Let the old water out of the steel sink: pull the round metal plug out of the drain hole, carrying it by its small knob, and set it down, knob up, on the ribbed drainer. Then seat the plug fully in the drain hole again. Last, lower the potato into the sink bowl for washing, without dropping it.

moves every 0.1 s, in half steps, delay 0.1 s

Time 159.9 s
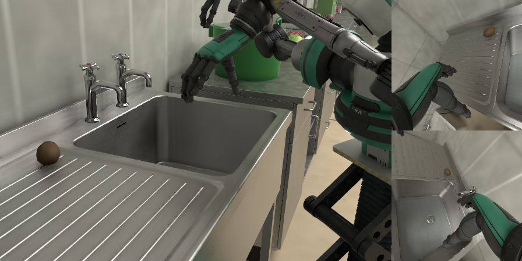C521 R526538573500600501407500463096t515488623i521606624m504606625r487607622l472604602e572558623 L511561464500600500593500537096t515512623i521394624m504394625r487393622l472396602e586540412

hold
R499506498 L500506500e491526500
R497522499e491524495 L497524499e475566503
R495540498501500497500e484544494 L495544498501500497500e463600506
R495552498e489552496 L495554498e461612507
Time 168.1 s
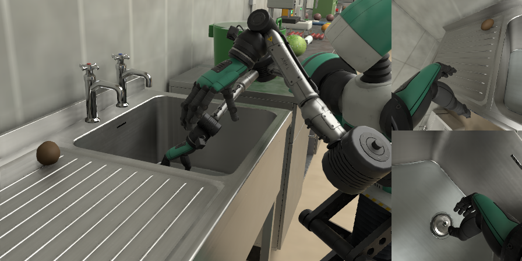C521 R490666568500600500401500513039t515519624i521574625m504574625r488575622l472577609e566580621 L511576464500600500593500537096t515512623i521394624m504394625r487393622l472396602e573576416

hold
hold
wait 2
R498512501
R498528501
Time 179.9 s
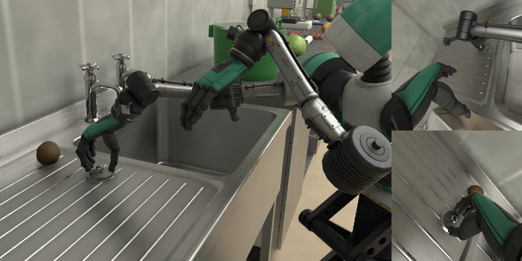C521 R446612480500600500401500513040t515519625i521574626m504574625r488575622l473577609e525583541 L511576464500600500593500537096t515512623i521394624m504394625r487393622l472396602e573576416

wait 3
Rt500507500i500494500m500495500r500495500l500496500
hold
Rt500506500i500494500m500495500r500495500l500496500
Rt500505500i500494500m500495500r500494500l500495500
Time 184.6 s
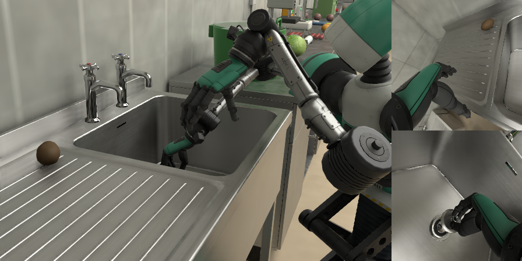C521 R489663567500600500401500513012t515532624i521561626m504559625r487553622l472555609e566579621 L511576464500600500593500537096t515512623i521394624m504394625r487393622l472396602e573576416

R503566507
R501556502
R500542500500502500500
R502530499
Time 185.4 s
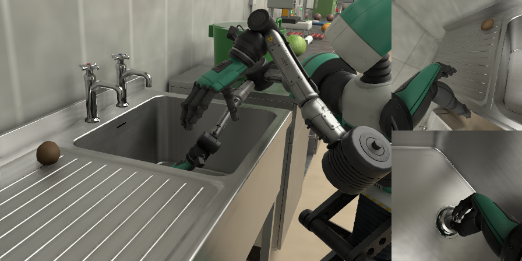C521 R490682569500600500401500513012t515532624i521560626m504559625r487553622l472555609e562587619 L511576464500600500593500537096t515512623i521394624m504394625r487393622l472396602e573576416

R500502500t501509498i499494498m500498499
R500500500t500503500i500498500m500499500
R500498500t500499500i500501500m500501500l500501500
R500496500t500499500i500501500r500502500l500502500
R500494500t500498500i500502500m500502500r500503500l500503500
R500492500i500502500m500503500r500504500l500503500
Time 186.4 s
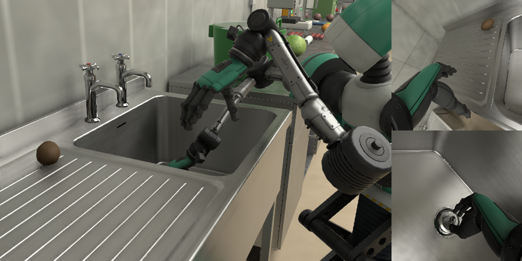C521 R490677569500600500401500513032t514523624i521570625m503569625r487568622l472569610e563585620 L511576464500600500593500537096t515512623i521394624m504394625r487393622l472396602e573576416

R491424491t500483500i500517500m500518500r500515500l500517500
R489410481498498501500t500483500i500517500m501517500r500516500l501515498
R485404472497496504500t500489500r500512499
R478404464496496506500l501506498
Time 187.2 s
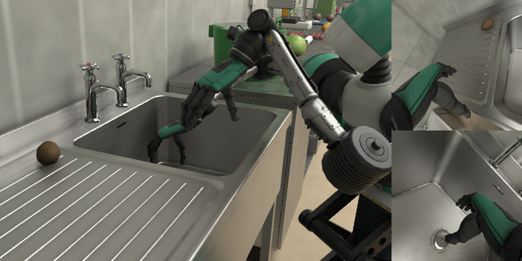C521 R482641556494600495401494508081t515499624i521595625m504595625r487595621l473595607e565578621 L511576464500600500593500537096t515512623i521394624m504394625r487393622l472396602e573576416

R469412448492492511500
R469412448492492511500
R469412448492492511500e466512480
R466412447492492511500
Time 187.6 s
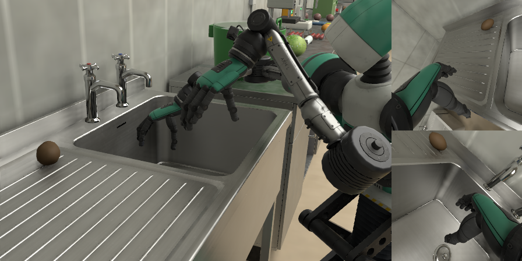C521 R475623545488599489401488503081t515499624i521595625m504595625r487596621l473595607e560582618 L511576464500600500593500537096t515512623i521394624m504394625r487393622l472396602e573576416

R461414445490492511500
R455422446492492511500
R447430443492492511500
R440438442492492511500
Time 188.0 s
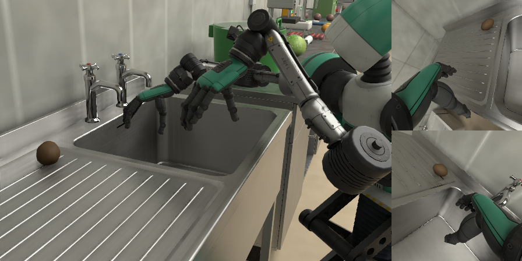C521 R466605534481597482402481498081t515499624i521595625m504595625r487596621l473595607e550585611 L511576464500600500593500537096t515512623i521394624m504394625r487393622l472396602e573576416

R431446442492492511500
R422456444492494511500e447506434
R416468445494494510500e450502431
R411478447494494510500e454500427
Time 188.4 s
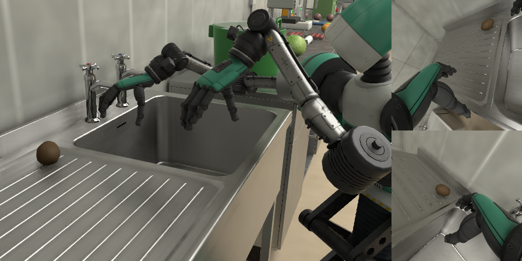C521 R451595521477594475403475494081t515499624i521595625m504595625r487596621l473595607e538588598 L511576464500600500593500537096t515512623i521394624m504394625r487393622l472396602e573576416

R410492450495496509500
R410498454497498508500
R419504459498498505500
R426504466
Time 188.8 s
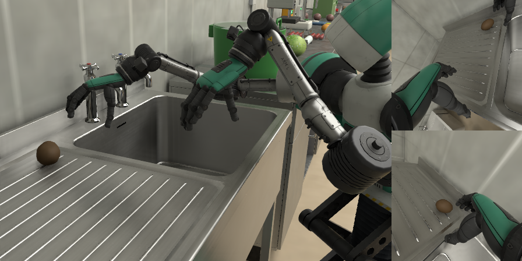C521 R432592511474592472405471491081t515499624i521595625m504595625r487596621l473595607e529588581 L511576464500600500593500537096t515512623i521394624m504394625r487393622l472396602e573576416

R436506473
R447504476
R460504481
R470502488
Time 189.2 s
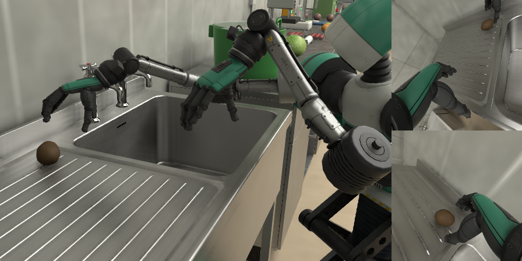C521 R420593504474592471405470490081t515499624i521595625m504595625r487596621l473595607e524584565 L511576464500600500593500537096t515512623i521394624m504394625r487393622l472396602e573576416

R482502495
hold
hold
hold
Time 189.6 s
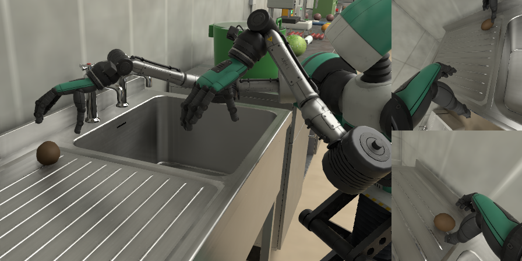C521 R417593503473592471405469491081t515499624i521595625m504595625r487596621l473595607e524582559 L511576464500600500593500537096t515512623i521394624m504394625r487393622l472396602e573576416

hold
R493514494t500503500i500497500m500497500r500497500l500499500
R487530486t500504501m500499500
R483544482t500502500m500498500
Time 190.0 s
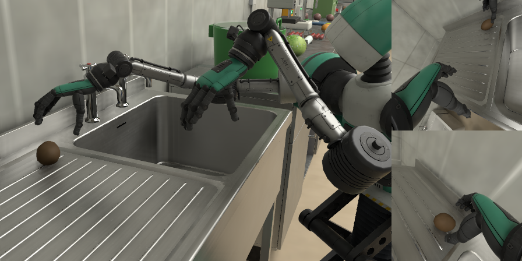C521 R416595503473592471405469491078t515500624i521593625m504593625r487594621l473593608e524583559 L511576464500600500593500537096t515512623i521394624m504394625r487393622l472396602e573576416

R480550481t500503500i500498500
R483548482t500507500i500496501m500498500
R486542484t500499500i499500500m500499500
R490532489i500501500
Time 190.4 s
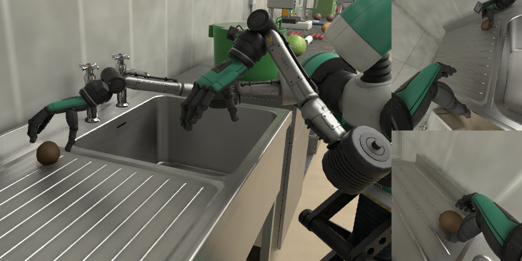C521 R412605499473592471405469491070t515506625i521590626m504592625r487593621l474590609e524584551 L510576464500600500593500537096t515512623i521394624m504394625r487393622l472396602e573576416

R492524493
R496512495i500501500
hold
hold
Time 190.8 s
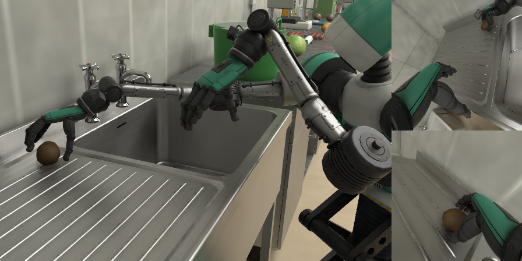C521 R410610497473592471405469491075t515502625i521592625m504592625r487593621l474590609e524584547 L511576464500600500593500537096t515512623i521394624m504394625r487393622l472396602e573576416

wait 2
Rt500503500i500496500m500495500r500494500l499496501
hold
Rt500503500i500495500m500495500r500494500l499497500
Rt500503500i500495500m500495500r500495500l499501499
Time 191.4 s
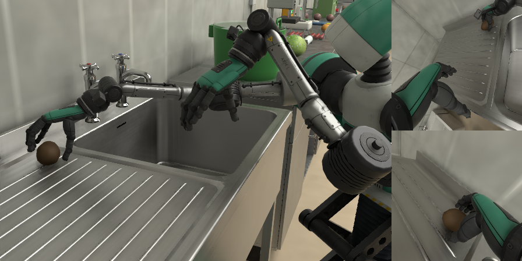C521 R410610497473592471405469491069t515504625i521588625m504587625r487587621l474584611e524584547 L511576464500600500593500537096t515512623i521394624m504394625r487393622l472396602e573576416

Rt500503500i500495500m500495500r500495500l499503498
Rt500503500i500495500m500495500r500495500l499505498
Rt500503500i500495500m500495500r500495500l499508498
Rt500504500i500495500m500495500r500495500l499508498
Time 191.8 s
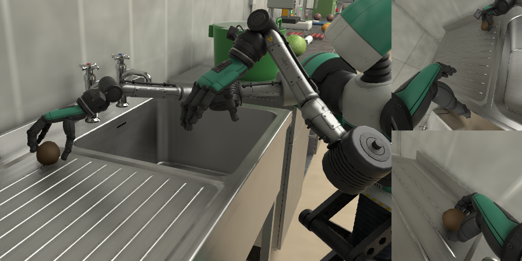C521 R410610497473592471405469491059t515507625i521582625m504581625r487581621l473583611e524584547 L511576464500600500593500537096t515512623i521394624m504394625r487393622l472396602e573576416

Rt500504500i500495500m500495500r500495500
Rt500504500i500495500m500495500r500495500
Rt500504500i500495500m499500500r500495500
Rt500500499i500499500m500499500r500495500
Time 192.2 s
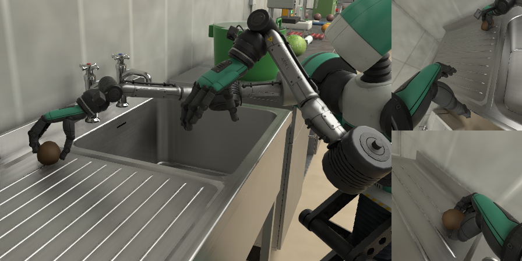C521 R410610497473592471405469491050t515511625i521577626m504576626r488575621l472590609e524584547 L511576464500600500593500537096t515512623i521394624m504394625r487393622l472396602e573576416

Rt500508499i500497499m500497499
Rt501516499i500493499m500495499
Rt501521497i500489498m500494498l500499500
hold
R501492502t501521497i500487498m500492499r500497500
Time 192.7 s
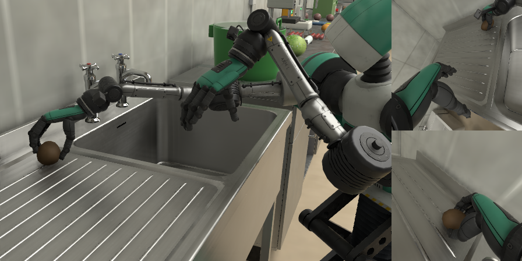C521 R410610497473592471405469491047t515513624i521576625m504576625r487571621l472590609e524584547 L511576464500600500593500537096t515512623i521394624m504394625r487393622l472396602e573576416

R500480500l500498500
R504462500r500497499
R511446499i499488498r500497499
R520440504l500498500
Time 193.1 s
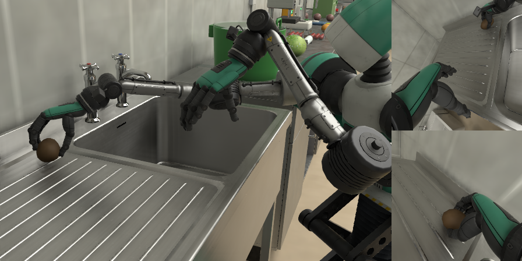C521 R410606497473592471405469491047t516513625i521575625m504575626r487570622l473587609e524583547 L510576464500600500593500537096t515512623i521394624m504394625r487393622l472396602e573576416

R529440506e497494546
R536448505e498498552
R536456505
R526468503t500521496m501493498l500498500
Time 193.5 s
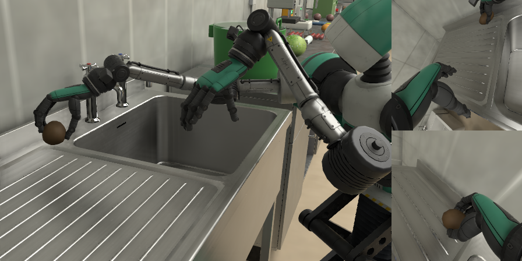C521 R416595498472592472405469491047t516513625i521575625m504575626r487570621l472585609e523582555 L511576464500600500593500537096t515512623i521394624m504394625r487393622l472396602e573576416

hold
hold
hold
Rl500498500
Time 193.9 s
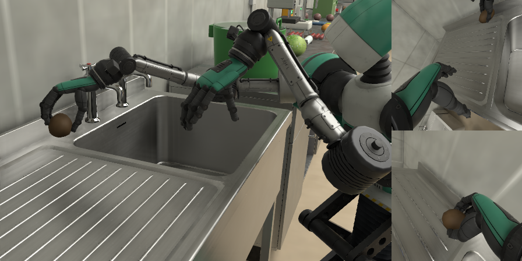C521 R419591499473592472405469491047t515513624i521575625m504575626r487570621l472583609e523582558 L511576464500600500593500537096t515512623i521394624m504394625r487393622l472396602e573576416

R503496501
R505496502
R521496508500502500500
R540498514l500498500
R561498522501506497500
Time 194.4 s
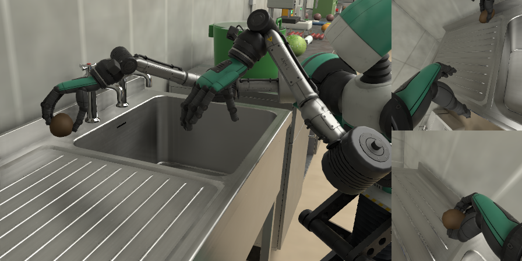C521 R421591499473592472405469491047t515513624i521575625m504575626r487570621l472582609e524582561 L510576464500600500593500537096t515512623i521394624m504394625r487393622l472396602e573576416

R576498526501508497500
R592496530501512497500
R602498534502516495500l500498500e524508575
R607498535503518492500e525500568
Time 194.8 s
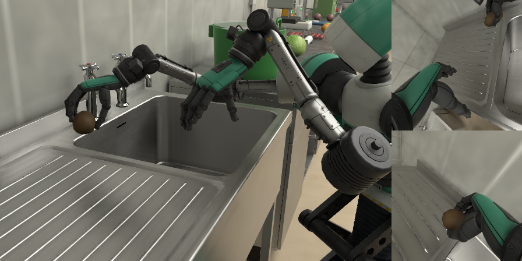C521 R435591504471592474405470497047t515513624i521575625m504575626r487570621l472580609e527587575 L510576464500600500593500537096t515512623i521394624m504394625r487393622l472396602e573576416

R606502536503520492500e526498559
R605512539503522492500l500498500e525500552
R601522541505522491500e525500548
R591540543504522489500e528504544
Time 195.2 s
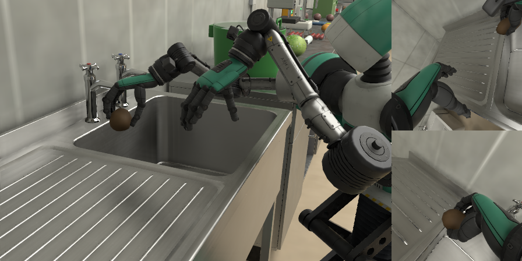C521 R457592512471593479404473511047t515513624i521575625m504575626r487570621l472578609e532588589 L511576464500600500593500537096t515512623i521394624m504394625r487393622l472396602e573576416

R580554544504524489500l500498500
R565572544505524491500
R549588543505524491500
R530598539505524491500
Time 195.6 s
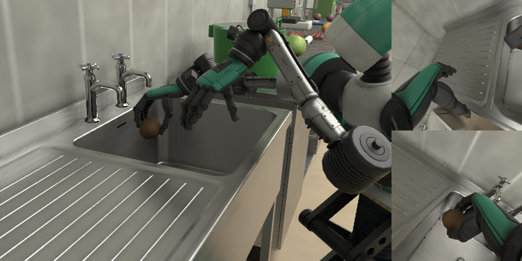C521 R474603521473595486406478527047t515513624i521575625m504575626r487570621l472575609e539589598 L511576464500600500593500537096t515512623i521394624m504394625r487393622l472396602e573576416

R514602535503524492500t500522497r501498500l500498500
R505604533503522492500e512522507
R499604531503520492500e509520505
R497604530504518494500e507522501
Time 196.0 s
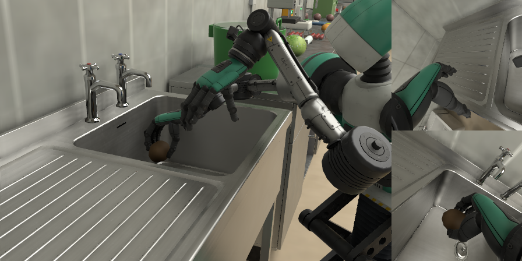C521 R478624529476597492411482542047t515513624i521575625m504575626r488570622l472574609e543594602 L510576464500600500593500537096t515512623i521394624m504394625r487393622l472396602e573576416

R497606530503518496500r500497499l501499500e509524500
R498604528501514497500e509524500
R499604527501510497500
R500602522
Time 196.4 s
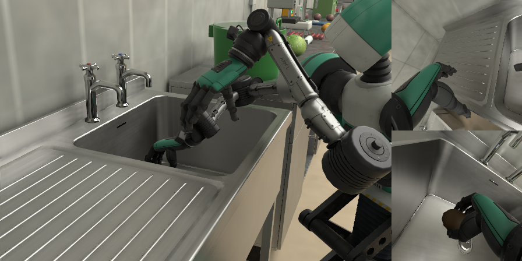C521 R477647535479598497416484552047t515513624i521575625m504575626r488570622l473573609e544599602 L510576464500600500593500537096t515512623i521394624m504394625r487393622l472396602e573576416

R499596516
R501586511
R503574505
R501560502
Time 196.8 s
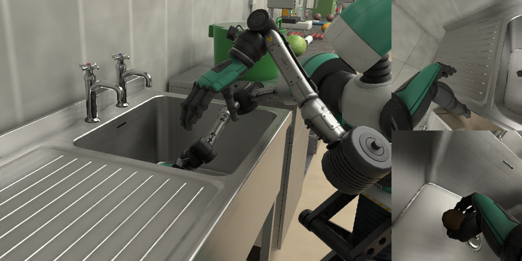C521 R477668539480598497417484554047t515513624i521575625m504575626r488570621l473572609e546605601 L510576464500600500593500537096t515512623i521394624m504394625r487393622l472396602e573576416

R500548500e497514488
R502536499e497508488
R502524499
R503512501
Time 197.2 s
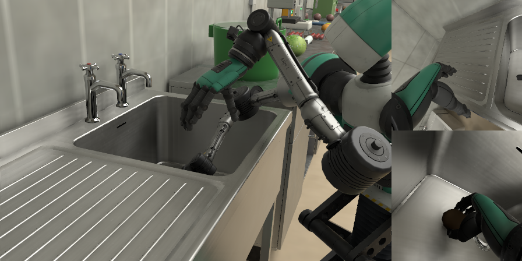C521 R477679539480598497417484554047t515513624i521575625m504575626r488570621l473572609e546609599 L510576464500600500593500537096t515512623i521394624m504394625r487393622l472396602e573576416

hold
R500508500501500497500
hold
R502508499
